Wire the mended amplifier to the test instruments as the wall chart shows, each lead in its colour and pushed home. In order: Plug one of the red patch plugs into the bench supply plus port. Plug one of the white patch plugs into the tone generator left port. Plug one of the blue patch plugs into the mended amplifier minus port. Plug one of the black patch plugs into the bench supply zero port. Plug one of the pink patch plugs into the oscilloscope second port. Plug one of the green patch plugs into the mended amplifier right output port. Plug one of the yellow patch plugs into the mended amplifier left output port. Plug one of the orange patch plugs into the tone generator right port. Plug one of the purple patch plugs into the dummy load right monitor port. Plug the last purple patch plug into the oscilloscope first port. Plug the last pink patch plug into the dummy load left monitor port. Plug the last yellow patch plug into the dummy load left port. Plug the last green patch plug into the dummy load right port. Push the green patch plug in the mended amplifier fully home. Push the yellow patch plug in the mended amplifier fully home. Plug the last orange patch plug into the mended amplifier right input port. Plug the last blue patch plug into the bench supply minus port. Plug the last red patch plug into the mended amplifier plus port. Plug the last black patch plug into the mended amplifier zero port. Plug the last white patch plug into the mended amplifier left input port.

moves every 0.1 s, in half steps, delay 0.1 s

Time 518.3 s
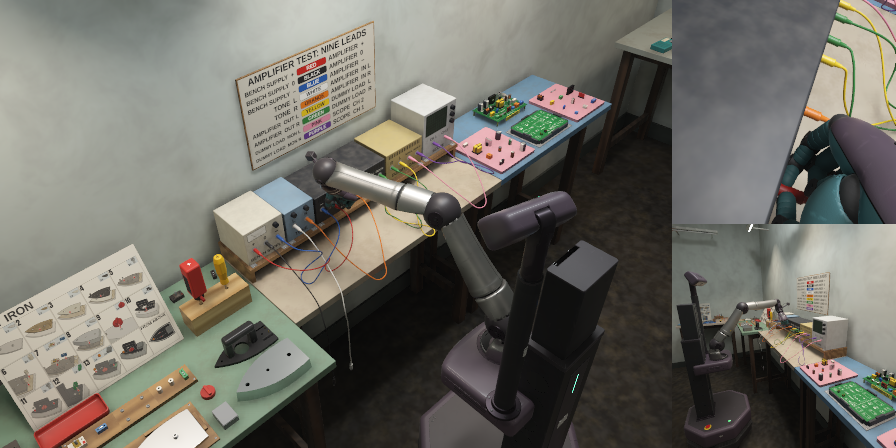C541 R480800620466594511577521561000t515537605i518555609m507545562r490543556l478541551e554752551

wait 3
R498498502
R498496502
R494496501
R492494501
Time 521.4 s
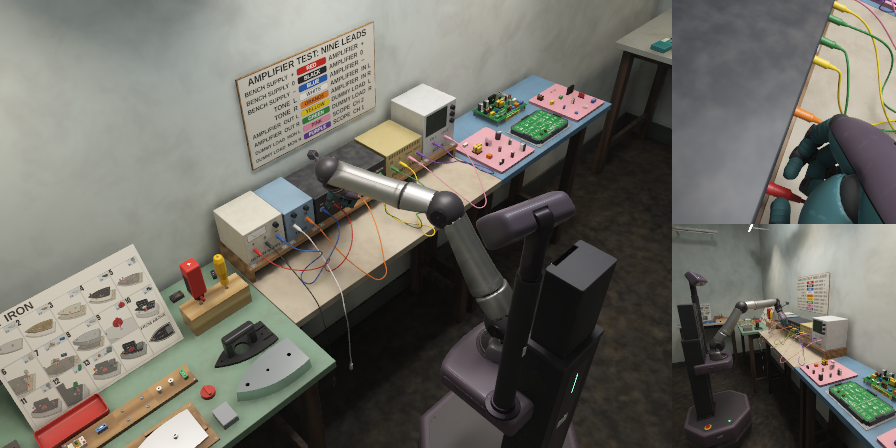C541 R482798619466593510576522561008t517531607i518564608m507544573r490541564l478540558e556750550

R537464461479492513500r500499501l501500501
R539464461474490516500
R541464460470490518500l500500501
R541466460466490521500
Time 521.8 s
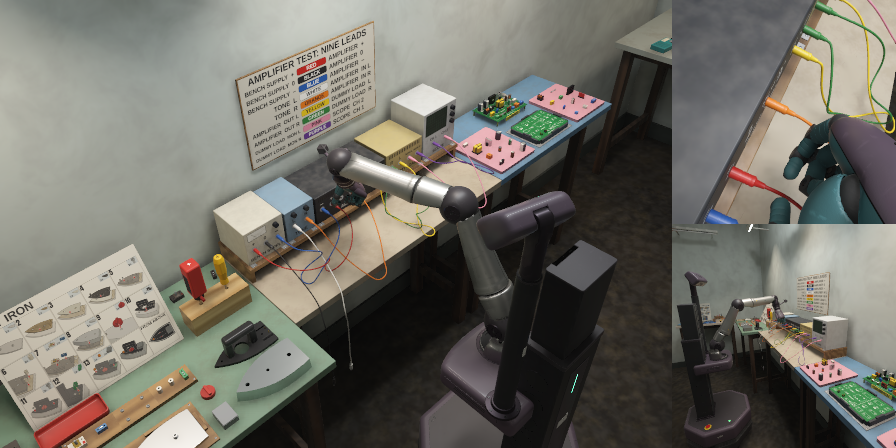C541 R488792612458591496571535561008t517531607i518564608m507544574r490540566l479539559e566744548

R538468463464492521500
R527476472472494516500
hold
hold
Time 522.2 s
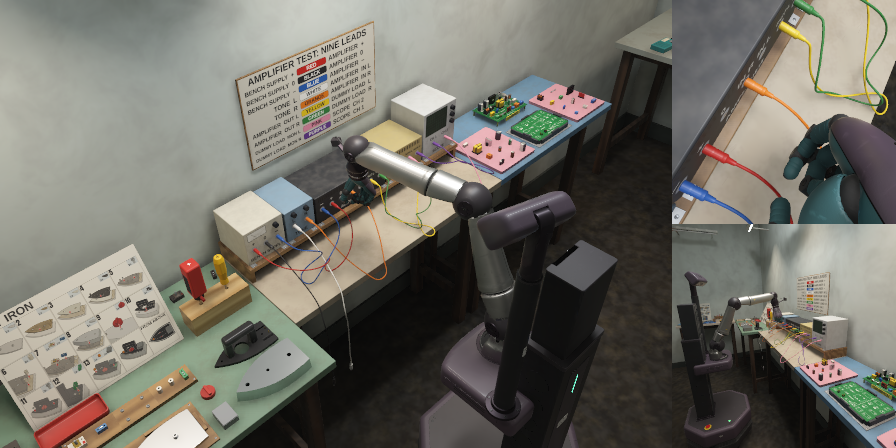C541 R492788607451585481565550557008t517531607i518564608m507544574r490540566l479539559e572741547

hold
R504498499
hold
R507500495500498500500t499494500i499506500
R524504469501488490500t499493500
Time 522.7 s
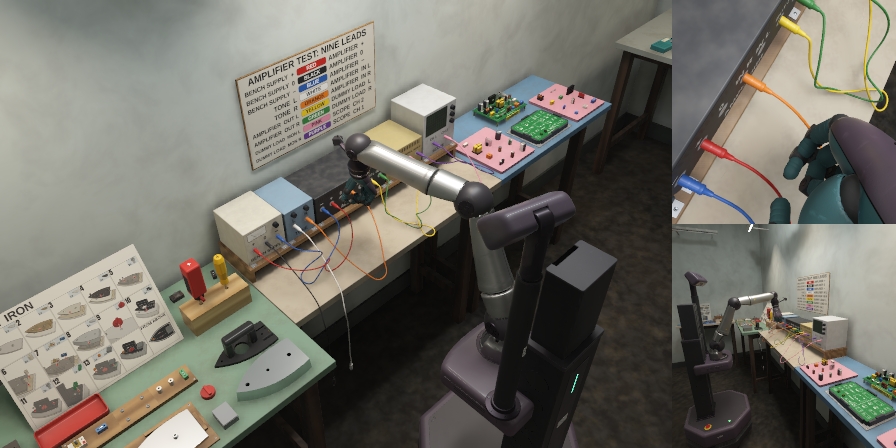C541 R492787606451584479565552556008t517530607i518564608m507544574r490540566l479539559e573741547

R545508440503476479500
R559512414504468471500
R568514402504462467500t500499500
R569516398502462466500
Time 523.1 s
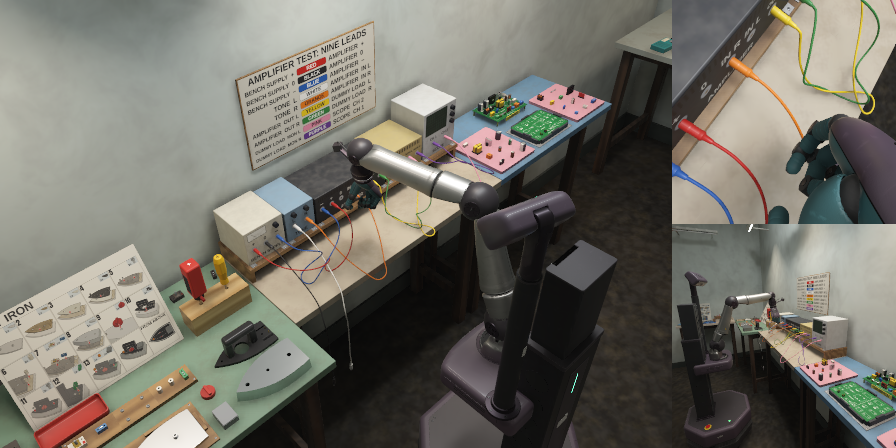C541 R499789597462589475562544565018t517524607i517570608m507544574r490540566l479539559e578737540

R571518398501460464500
R569520398501460464500
R566522403503460463500
R557530412506462465500
